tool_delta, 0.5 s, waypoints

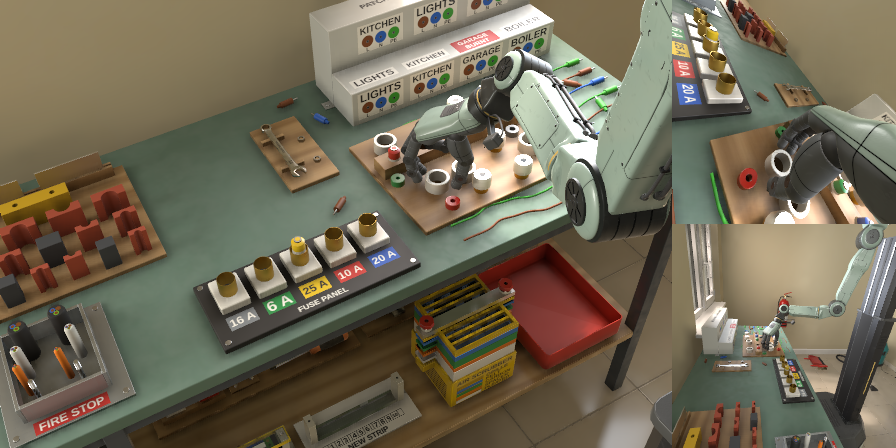R 125 938 1028, 0 100 0, -90 0 44, 50, tips 20 22 149, 31 91 150, 8 91 150, -13 48 80. Base. Camera 975, -4 71 70, 100 6 0

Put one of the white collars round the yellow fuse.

R500500500500500500482t500510500i500491500m500491500r500500499
